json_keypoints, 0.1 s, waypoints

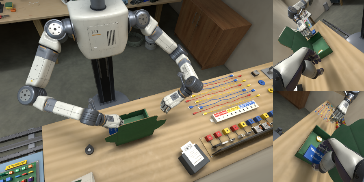R 487 -71 117, -1 0 -100, 5 100 0, 50, tips 15 13 124, 21 78 126, 4 77 125, -13 77 122, -28 74 109. L 492 262 156, -1 0 -100, 1 100 0, 23, tips 15 -28 124, 21 -65 125, 4 -66 125, -13 -66 122, -27 -69 110. Base. Camera 874 -139 1002, -52 26 -81, 35 93 7
{"right": {"points": [487.7, -70.6, 237.2, 485.3, -105.6, 117.2, 488.7, -36.0, 117.1], "thumb": [15.5, 13.0, 124.2], "index": [21.1, 78.2, 125.5], "middle": [4.1, 77.1, 125.4], "ring": [-13.0, 76.9, 121.7], "little": [-27.5, 73.9, 109.2]}, "left": {"points": [492.4, 262.2, 276.3, 491.9, 283.7, 156.3, 491.5, 240.6, 156.3], "thumb": [15.1, -27.6, 124.4], "index": [21.1, -65.4, 125.2], "middle": [3.7, -65.9, 125.4], "ring": [-12.5, -66.4, 121.9], "little": [-27.1, -68.6, 109.6]}, "base": [0.0, 0.0, 0.000]}

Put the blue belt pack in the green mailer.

{"right": {"points": [492.4, -22.1, 199.3, 490.8, -49.5, 79.3, 493.6, 5.2, 79.3], "thumb": [15.2, 27.6, 122.2], "index": [21.0, 72.2, 125.0], "middle": [4.6, 71.0, 124.4], "ring": [-12.6, 76.3, 121.9], "little": [-27.6, 73.7, 109.1]}, "left": {"points": [491.8, 261.8, 277.0, 491.4, 283.3, 156.9, 491.1, 239.9, 157.0], "thumb": [15.1, -27.5, 124.4], "index": [21.1, -66.3, 125.3], "middle": [3.7, -66.3, 125.6], "ring": [-12.5, -66.3, 121.9]}, "base": [0.0, -0.3, 0.000]}
